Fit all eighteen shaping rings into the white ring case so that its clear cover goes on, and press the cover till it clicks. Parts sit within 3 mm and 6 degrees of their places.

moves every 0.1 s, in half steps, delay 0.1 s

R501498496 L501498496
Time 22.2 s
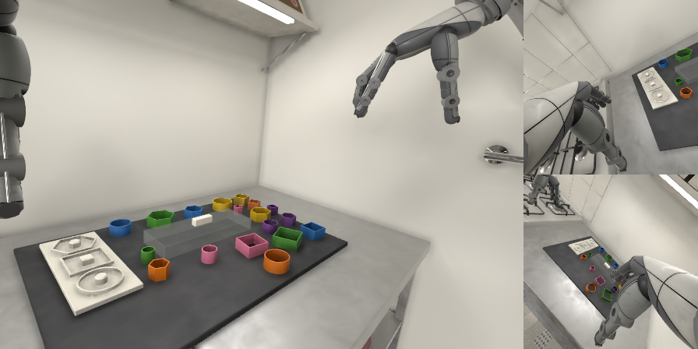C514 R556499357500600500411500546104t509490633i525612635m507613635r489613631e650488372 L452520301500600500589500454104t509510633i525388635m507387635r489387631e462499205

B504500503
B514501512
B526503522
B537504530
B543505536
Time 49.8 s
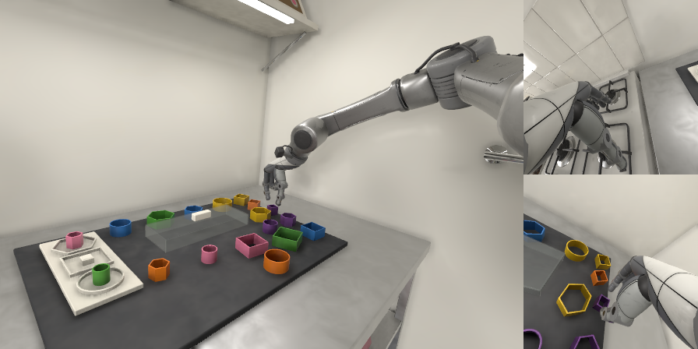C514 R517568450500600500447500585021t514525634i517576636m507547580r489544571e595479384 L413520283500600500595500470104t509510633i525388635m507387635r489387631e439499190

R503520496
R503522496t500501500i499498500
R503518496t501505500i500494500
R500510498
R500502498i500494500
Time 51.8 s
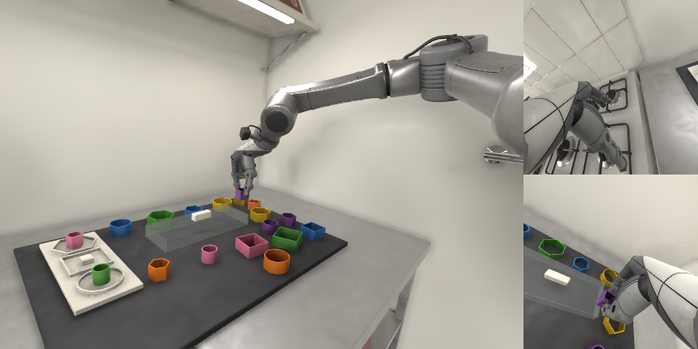C514 R490556423500600500440500580011t515531634i516567636m507548570r489545562e585476386 L413520283500600500595500470104t509510633i525388635m507387635r489387631e439499190

R422494421500492500500t501512497
R425500420500494500500t501512497r500501499
R424498422500494500500t501512497
R426498422500492500500t501512497
R425496420500492502500t501512497e414488491
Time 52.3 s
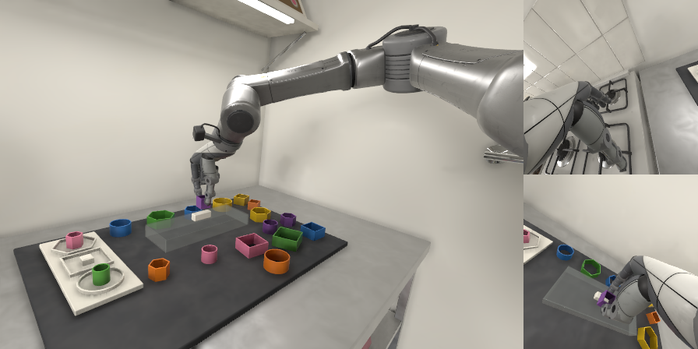C514 R469556402501600500435501576011t515531634i516567636m507549567r489546560e565474387 L413520283500600500595500470104t509510633i525388635m507387635r489387631e439499190

R425496420500494502500t501512497
R424496422500494500500t501512497
R426498422500492500500t501512497
R424498422502492500500t501511497
R426498422502494502500t501511497
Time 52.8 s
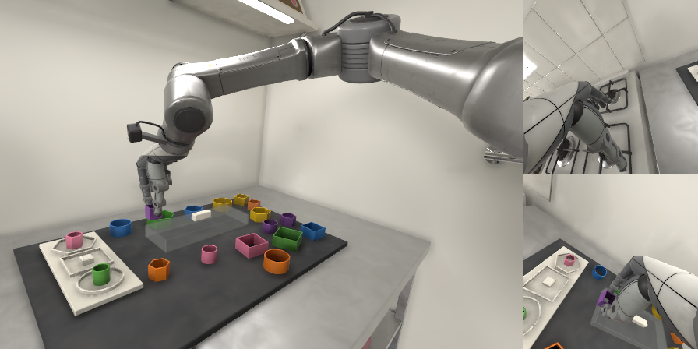C514 R449556383501600499431501572011t515531634i516567636m507549567r489546560e547472383 L413520283500600500595500470104t509510633i525388635m507387635r489387631e439499190

R430506425500494502500t501511497e411502466
R437518432500494500500t501511497
R454530449t501511497
R473540469500496502500t501511497
R488534486t501511497
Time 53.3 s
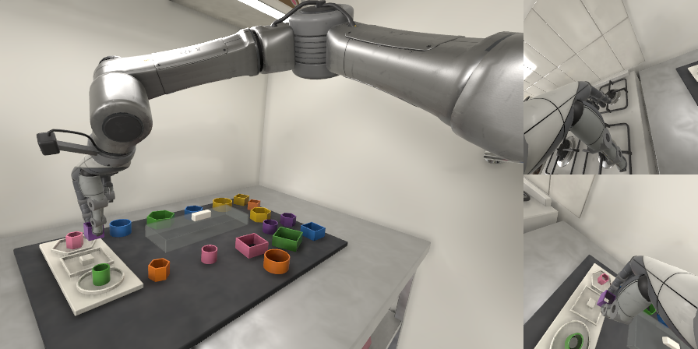C514 R431561365501600500427501569011t515531634i516567636m507549567r489546560e525474375 L413520283500600500595500470104t509510633i525388635m507387635r489387631e439499190

R499522496t501511497
R503508496t501511497
Rt501511497
Rt501511497
Rt501511497
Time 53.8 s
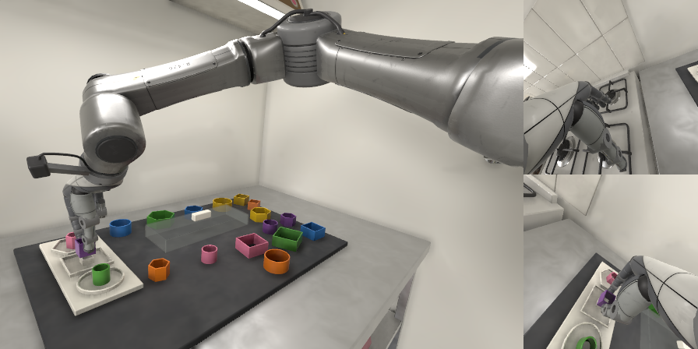C514 R430566363500600500426500568011t515531634i516567636m507549567r489546560e522476375 L413520283500600500595500470104t509510633i525388635m507387635r489387631e439499190

Rt501511498
Rt501511498
R502498498t501511497
Rt501512497
R502498498t501511497
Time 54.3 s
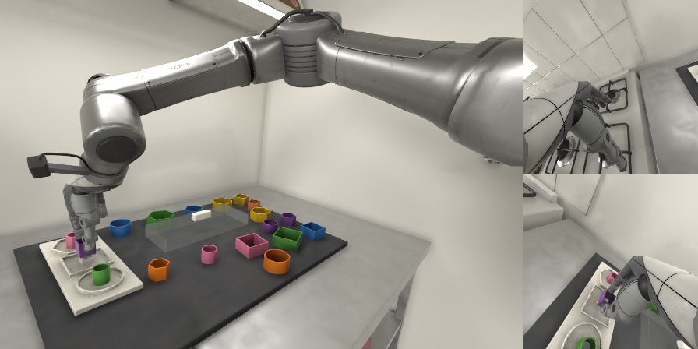C514 R430566364500600500426500568011t515531634i516567636m507549567r489546560e522477375 L413520283500600500595500470104t509510633i525388635m507387635r489387631e439499190

Rt501511497
Rt500511497
Rt500511497
R503500496502502500500t500511497
R503504496t500511497
R500506498502502498500t500511497
R502510498t500511497
R502512498t500511497
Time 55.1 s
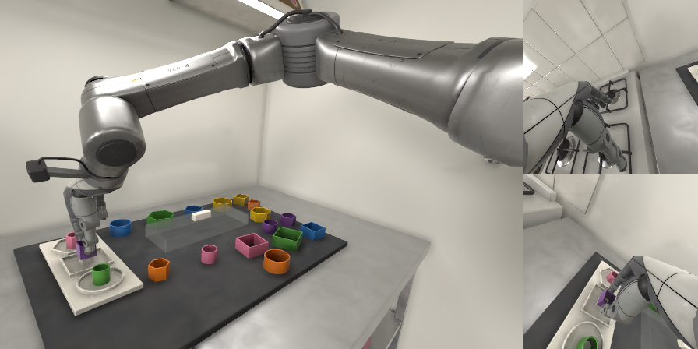C514 R430568364500600501427500568011t515531634i516567636m507549567r489546560e521477374 L413520283500600500595500470104t509510633i525388635m507387635r489387631e439499190

R502512498t500511497
R503508496t500511497
Rt500511497
Rt500511497
Rt500511497
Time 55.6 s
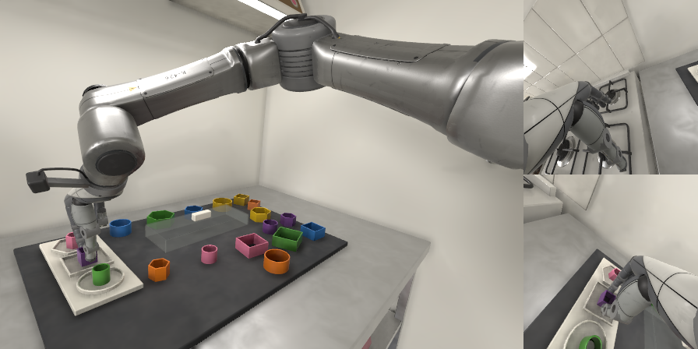C514 R430571364501600501427500569011t515531634i516567636m507549567r489546560e521478374 L413520283500600500595500470104t509510633i525388635m507387635r489387631e439499190

Rt500511497
Rt500511497
Rt500511497
R501496496t500511497
Rt500511497
Rt500511497
Rt500511497
Rt500511497
Rt500508498i501491497
R500500498t500503499i500497499
Rt500499500i500501500
R503500496
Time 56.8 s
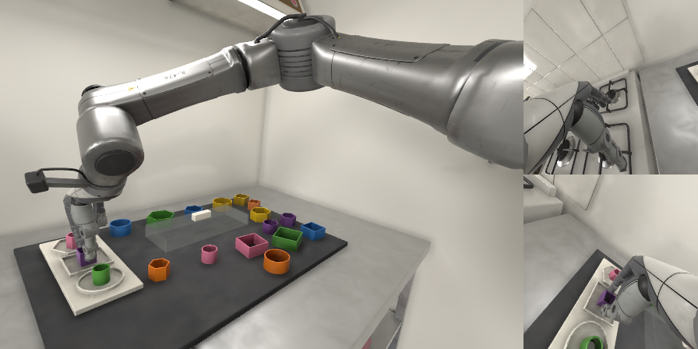C514 R430571364501600501427500569013t515530634i516568636m507549567r489546560e520479374 L413520283500600500595500470104t509510633i525388635m507387635r489387631e439499190

Ri500501500
Rt500499500i500501500
R502494498t500497500i500503500
R500484498t499494500i500508500m500499503r500499503
R504474499m500499505r500499506
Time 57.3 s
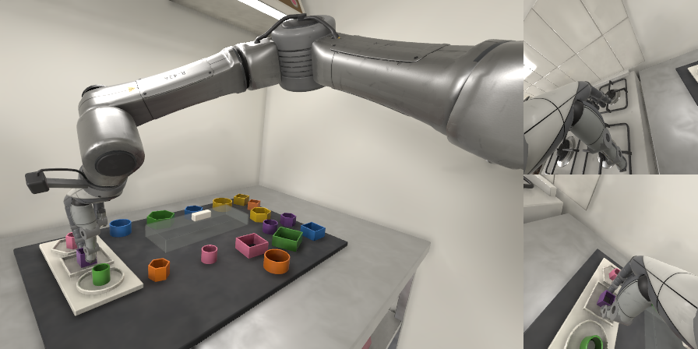C514 R430571363501600501427500569017t515528634i516571636m507549568r489546560e520478374 L413520283500600500595500470104t509510633i525388635m507387635r489387631e439499190

R522462504500504502500m500500506r500499506
R543458510500506500500t500501500i500500499m500500507r500499506
R570470516500508500500t500498500i500502500m500500506r500499505
R590486522500512500500m500500502r500499504
R599496526498514500500m500500502
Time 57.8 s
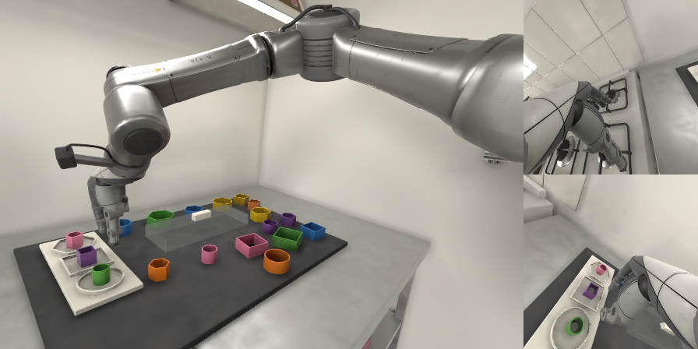C514 R444562367499600501432499573025t514523634i516579636m507548577r489544570e534473379 L413520283500600500595500470104t509510633i525388635m507387635r489387631e439499190

R601498526498514498500i500501500m500500502e573492523
R601500526500514498500e574492519
R599500526500512498500m500500502e576498517
R595502525500512498500
R587506523500512498500
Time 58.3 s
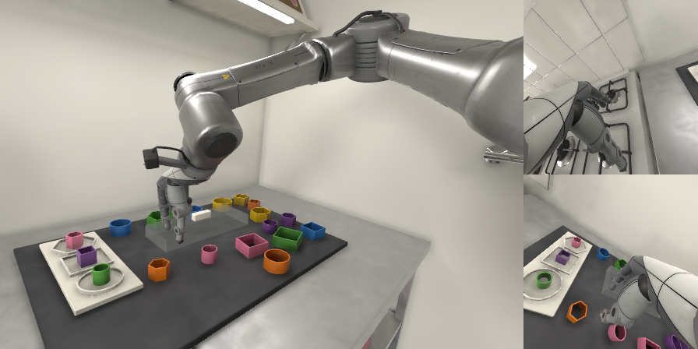C514 R468562374499600500440499580026t514522634i516580636m507547580r489544571e553471384 L413520283500600500595500470104t509510633i525388635m507387635r489387631e439499190

R570512518498510498500
R552518513498506498500
R530518505500504498500
R512514500
R504508499
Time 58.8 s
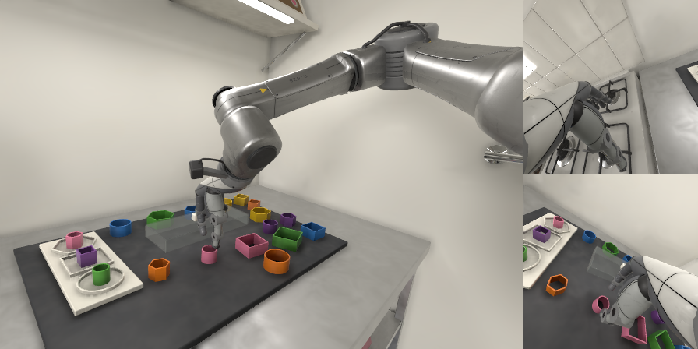C514 R482567378500600500446500584026t514522634i516580636m507547580r489544571e567474387 L413520283500600500595500470104t509510633i525388635m507387635r489387631e439499190

hold
hold
hold
R503506496
R503516496
R502522498
